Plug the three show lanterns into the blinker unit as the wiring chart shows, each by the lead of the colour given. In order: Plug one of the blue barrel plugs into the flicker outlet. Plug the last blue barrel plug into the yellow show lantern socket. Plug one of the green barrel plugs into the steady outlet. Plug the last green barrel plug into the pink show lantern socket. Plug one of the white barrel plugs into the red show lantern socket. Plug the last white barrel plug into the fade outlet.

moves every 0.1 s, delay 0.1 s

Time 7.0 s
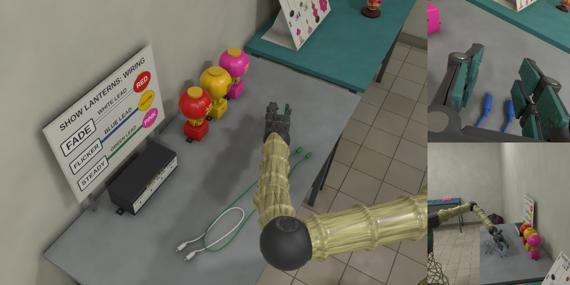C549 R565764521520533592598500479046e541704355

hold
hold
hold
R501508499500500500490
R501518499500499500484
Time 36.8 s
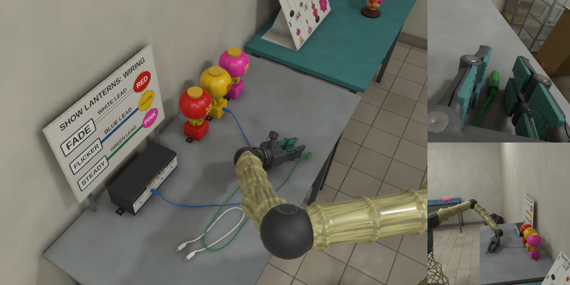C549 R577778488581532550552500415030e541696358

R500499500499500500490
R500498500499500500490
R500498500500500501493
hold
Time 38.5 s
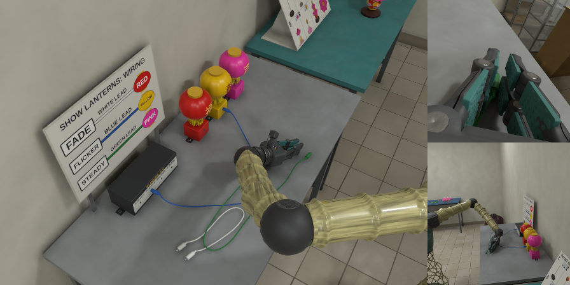C549 R577777488581532550552500415012e541690361

Re501467524
Re501471526
Re502471526
Re503472527
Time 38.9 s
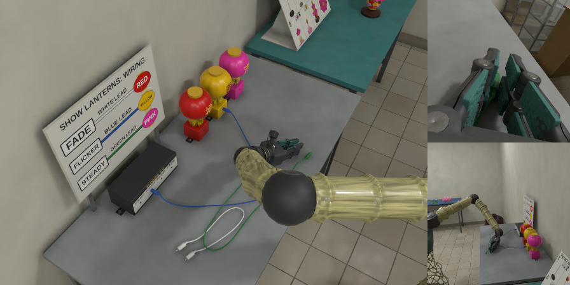C549 R577777488581532550552500415012e542677372

Re504474528
Re506472530
Re507473532
Re507476531
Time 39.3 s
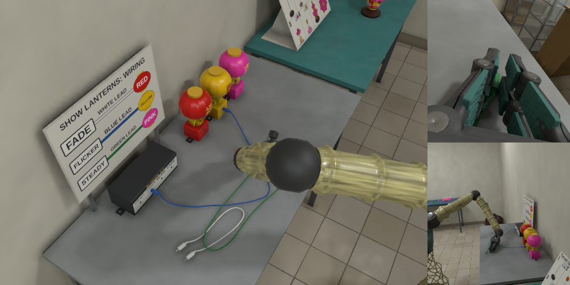C549 R577777488581532550553500415012e544666385

Re508477533
Re510477535
Re511479537
Re512480538
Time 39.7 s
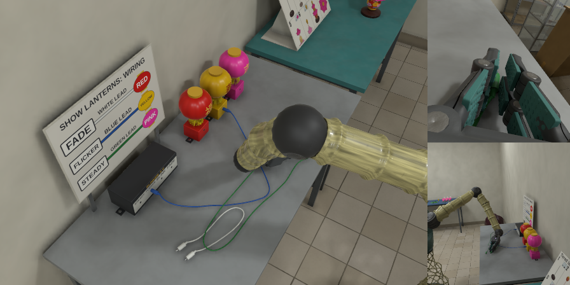C549 R577777488581532550553500415012e549656400

R500498499e513482537
R500496499e510486525
R501491500
R500482499500500501500
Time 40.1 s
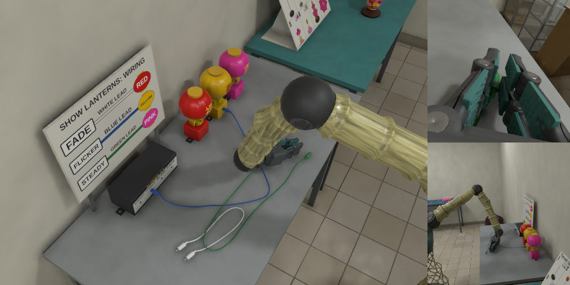C549 R577776489581532550553500415012e553650410

R498473497499499501500
R493472493498496503500
R487476489496492505500
R480482485495488507500e519467484
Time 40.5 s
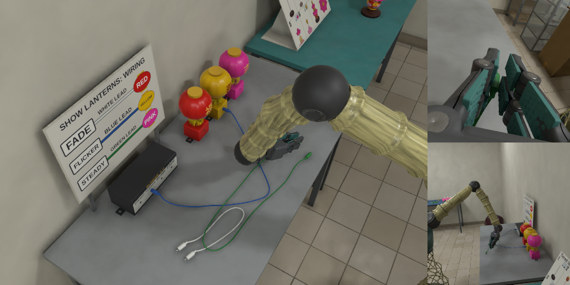C549 R574765486576538553558499418012e559638405

R476488482493486508500
R474491480492485509500
R473492480491484509500
R472492480491484508500
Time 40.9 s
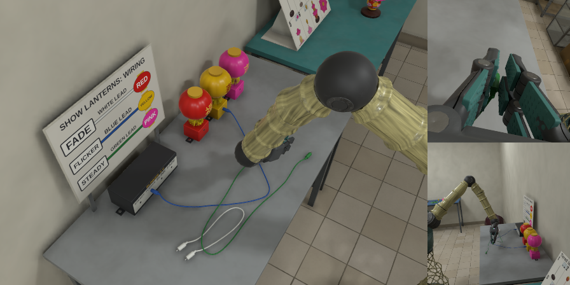C549 R561761477554555564577500436012e567625398

R471492480491484507500e522475497
R471493480491483506500e522477500
R469494479491483505500
R467494478492483504500
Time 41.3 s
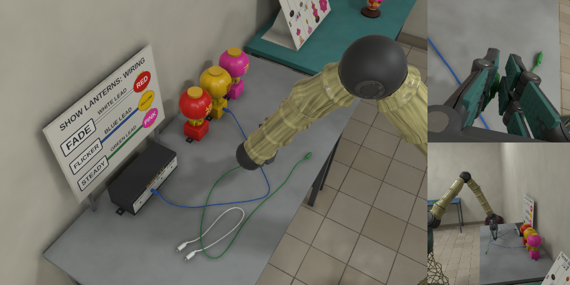C549 R550758470535566567589499454012e576615397

R466495477493482503500
R465496476495481502500e508491493
R464496475497481501500e505494489
R463497474499480501500e501498483
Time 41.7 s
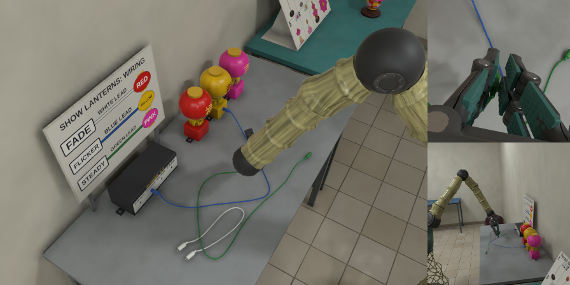C549 R534757460515572568598499479012e580611394

R462499473499480501500
R462500473500480500500
R462501473500480500500
R462502473501480501500e495506477
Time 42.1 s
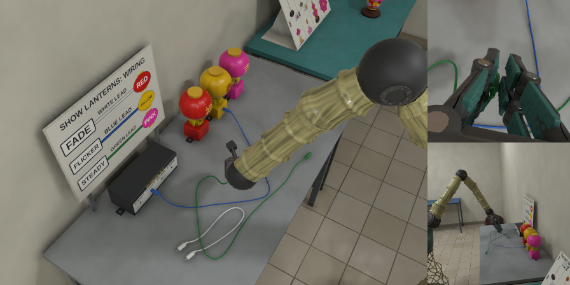C549 R518757449495572569600499509012e578613385

R462503472501480501500
R464504473503481501500
R465505473505481502500
R467506473507482504500e490522446
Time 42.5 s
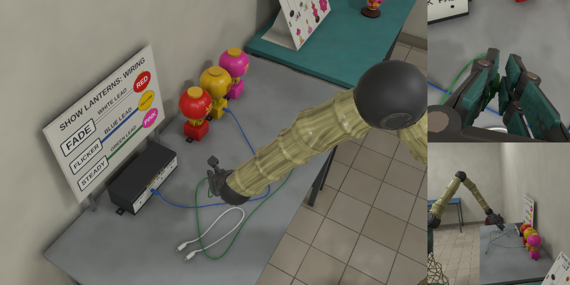C549 R501758438474569568593499536012e575617371

R469506473508482505500e491525446
R470507475509483505500e491526454
R471508476509484506500e490524470
R472508476509484508500e489519488
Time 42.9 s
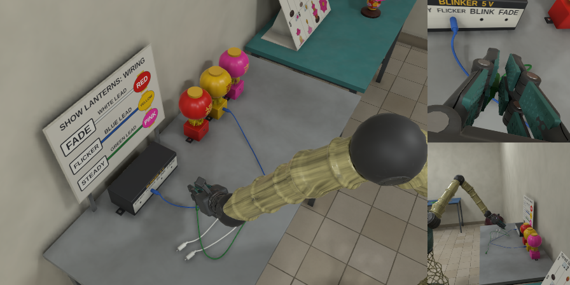C549 R488761427453557567581499558012e570628353

R473508477509483509500
R473508478509484509500
R474509478508484510500
R474510481507485510500
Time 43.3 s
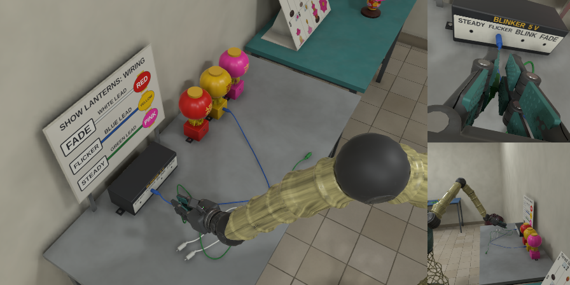C549 R476765418432542560566499575012e565636352

R475510486505487509500
R478509496503492506500
R481507503502496503500
R487503506501498502500
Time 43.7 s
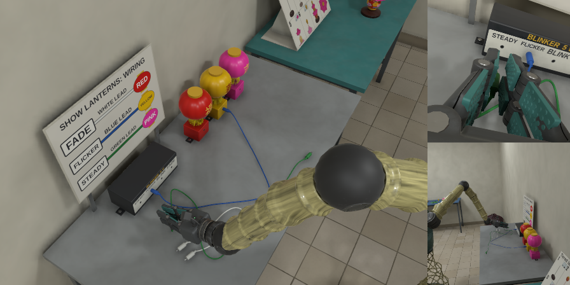C549 R466769415422533553556499583012e559644354

R492500505
R497499503
hold
hold
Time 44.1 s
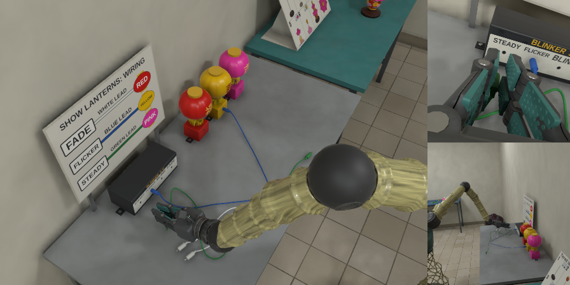C549 R464769416421532552555500583012e558645356

R490501512
R480503522
R479504522
R485502514
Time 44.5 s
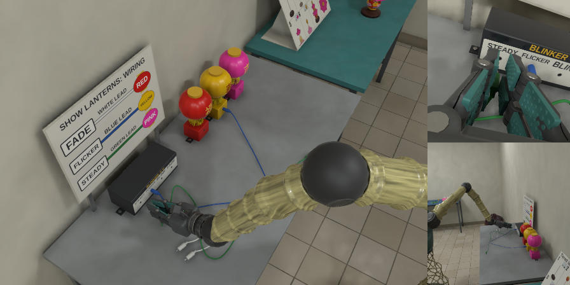C549 R457771423421532553555500583012e555648361

R491498507
R494497504
R495499504
R495501503
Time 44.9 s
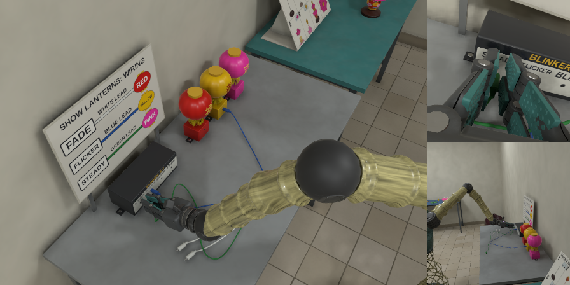C549 R454770426421532552555500583012e553649363

R495500502
R496499502
hold
hold
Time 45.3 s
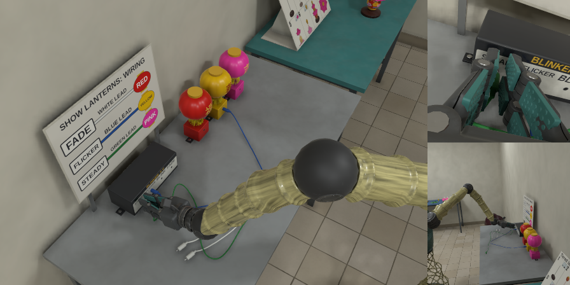C549 R453771427421532552555500583012e553650364

hold
R498498502
R497498503
R495498504501500501500
R493498505
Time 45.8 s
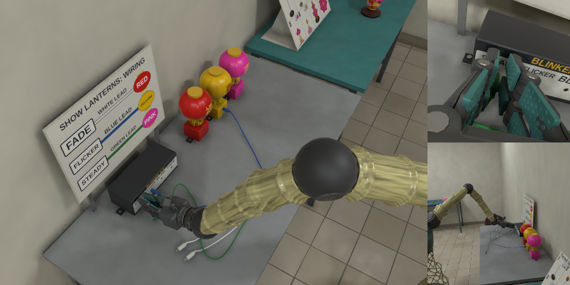C549 R452770427421533552555500584012e553650364

R491498506
R490498507
hold
hold
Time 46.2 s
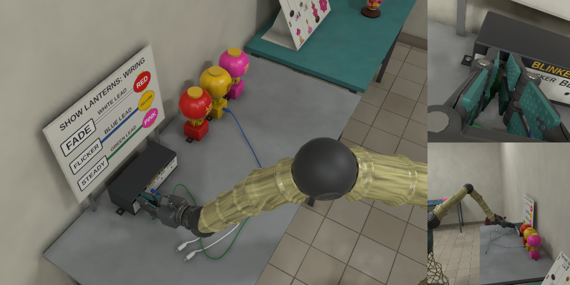C549 R451770428421534552555500584012e553650365

R498499502
R502500499
hold
R502500499
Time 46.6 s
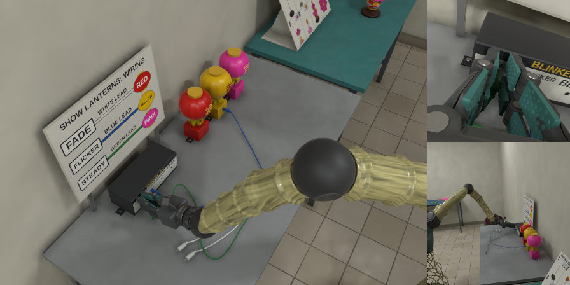C549 R451770427421531552555500584012e552651364

hold
hold
R501500500500500499518
hold
R500500500
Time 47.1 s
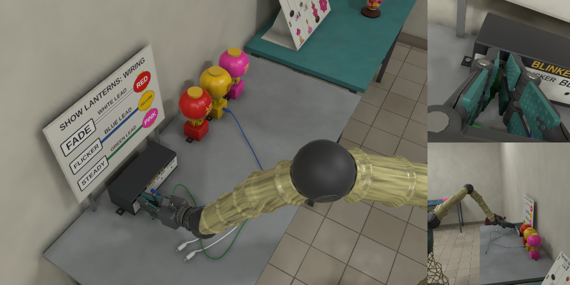C549 R451771427421531552555499584026e552651364

hold
hold
hold
hold
hold
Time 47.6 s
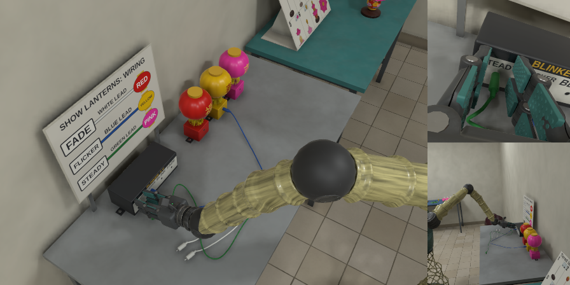C549 R451771427421532552555499584030e552651364

R503497498
R507494496
R514487493
R520483491500501500500
R527480494499504498500
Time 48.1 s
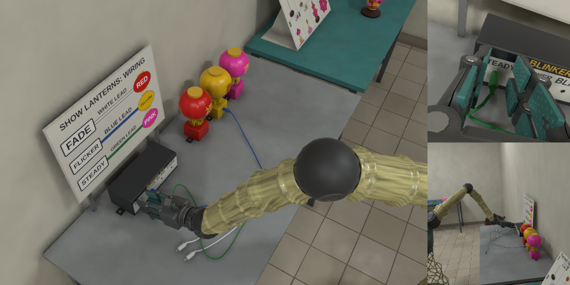C549 R456766425421532552555500583030e556645362

R533481501497508496500
R538484510496513495500
R541488518495516494500e518479487
R542490521494517494500
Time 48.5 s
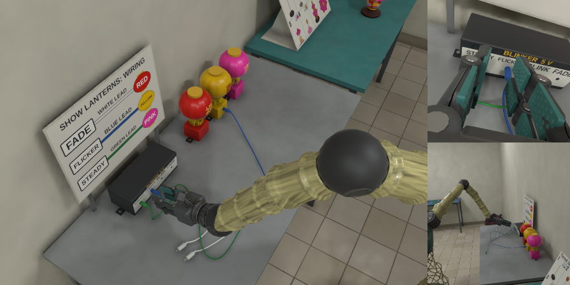C549 R470760427430538561566500575030e564635356

R543490523494518494503
R545490523494519494503
R545490523494519495500e514488486
R546492524495519496500e512488495
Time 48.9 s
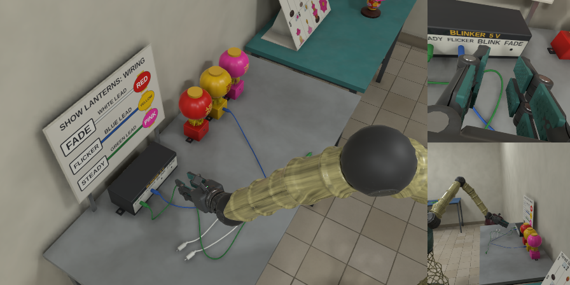C549 R489756436451549572583500556033e571628351

R548494525496519497500e510487504
R549495525497520498500e508486512
R550496524498520499500e506485518
R550498524499520499500e504487521
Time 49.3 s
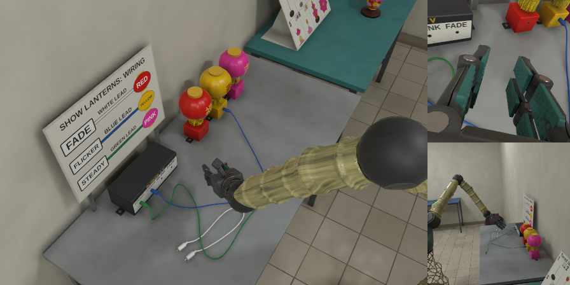C549 R509753446474555579595500531033e575622355

R550499525500520499500e502489523
R551501525500521499500e501492524
R551502524500521500500e499494524
R551504524501520500500e496497523
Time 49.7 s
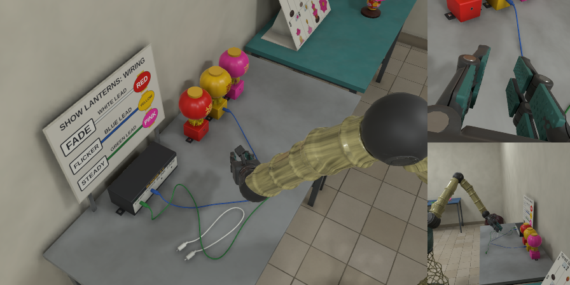C549 R531753456497556583600500503033e576618364

R550505524502520499500
R549507523504520498500
R548507522505519498503e487512515
R547508521506519498500e484515516
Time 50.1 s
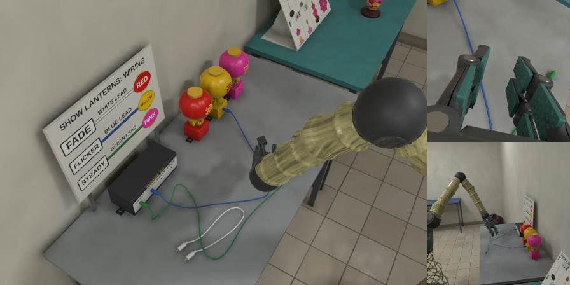C549 R555755467524551582596500472033e572620371

R547509521507519497500e482518517
R545510521507519496500e479522518
R544511521507518496500e479524520
R542510520507517496500e480524522
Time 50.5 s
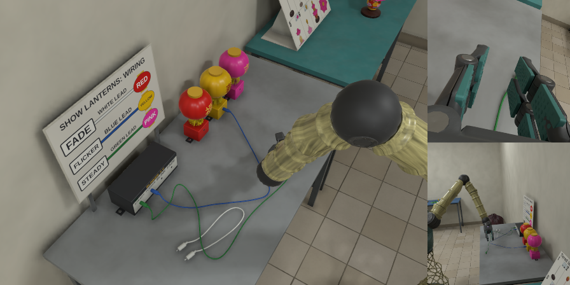C549 R574759475548542577585500447036e564629378

R539509518507515495500e481525522
R528507513505512496500
R518505508503508498500
R509502503502504499500
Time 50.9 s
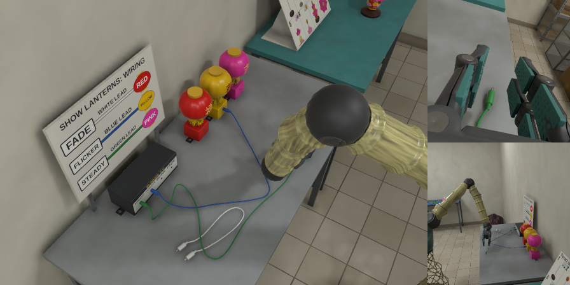C549 R587763481564533570574500433036e558637386

hold
hold
R500499500
R500501500500500500497
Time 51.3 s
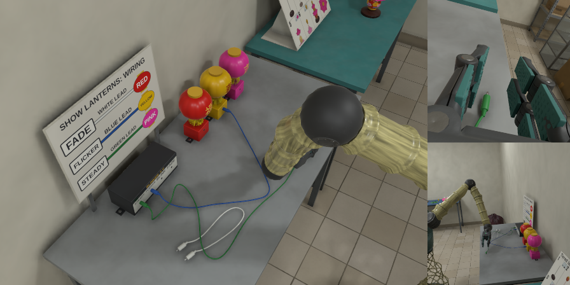C549 R588763481564532569573500432036e558637386

R500509500
R500518500500501500495
R500526500
R501528500e487524508
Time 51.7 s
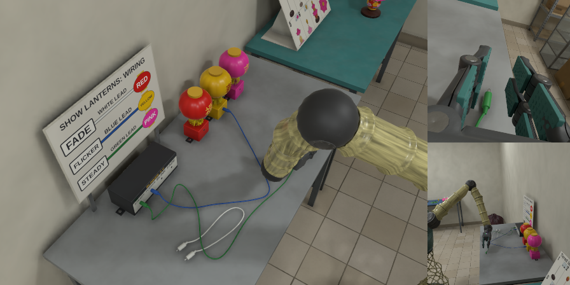C549 R588768481565532569573500431030e554644388

R501523499
R501517499
R501510499
R500506500
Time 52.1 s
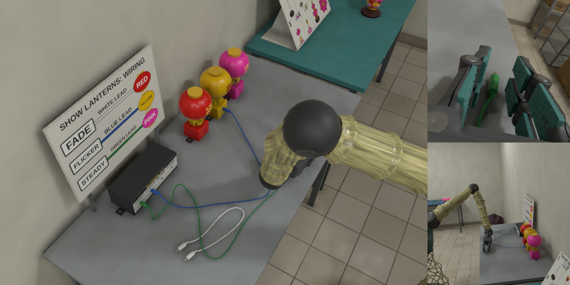C549 R588778481565532569573500431030e550651390

hold
R500502500
hold
hold
R500500500499500500490
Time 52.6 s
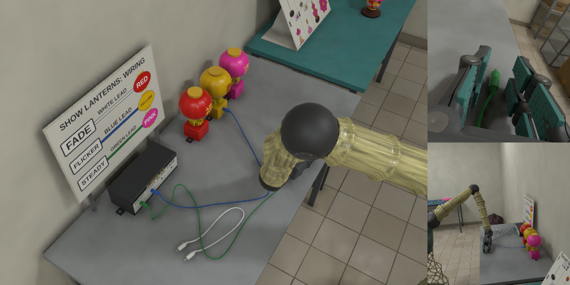C549 R588778481565532569573500431030e550652389

R500499500499500500490
R500498500500500501492
hold
hold
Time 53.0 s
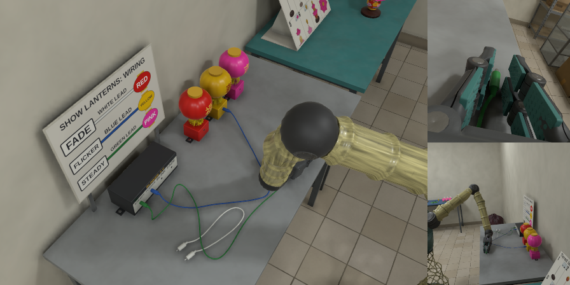C549 R588778482565532569573500431019e550651389

R501499500499500500493
hold
R500500500500500500497
R500500499500500500494
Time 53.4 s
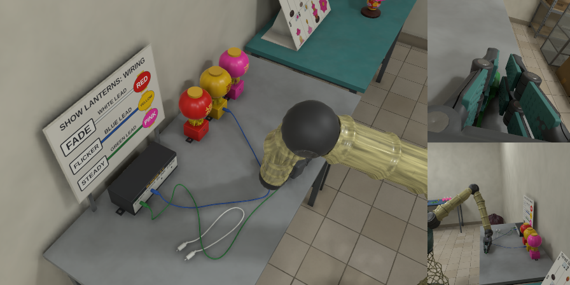C549 R588778482565533569573500431012e551650390

R500500499500500500494
R500500500500500500494
hold
hold
R501495500
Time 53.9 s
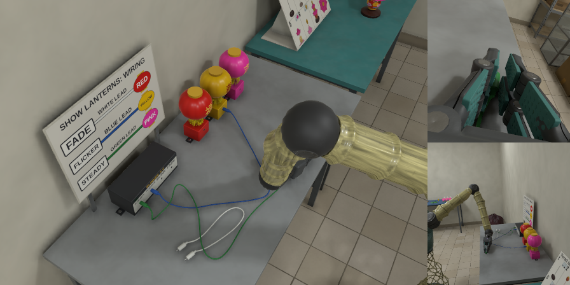C549 R588778482565533568573499431012e551650390

R501489500
R500480500
R500473501499500501500e515472501
R499473505496499504500
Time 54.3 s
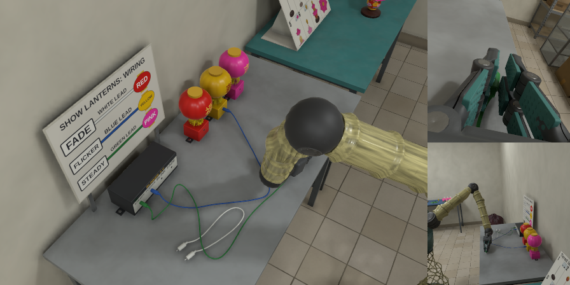C549 R587772482565533569573500431012e555643389

R499478511492498507500
R497485515489497510500
R496490517487496512500
R495492518486495512500
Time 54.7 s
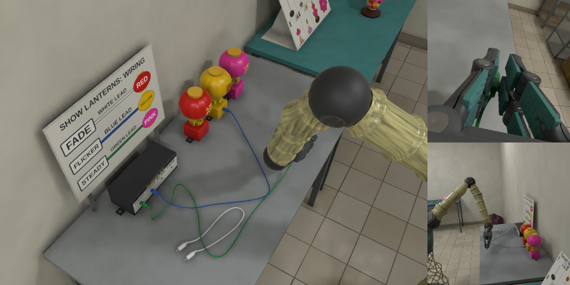C549 R586764487558550565575500434012e567625399

R496493519485495512500
R495494519485494512500e546465548
R495494520485494511500e548469549
R494494520486494510500e543476541
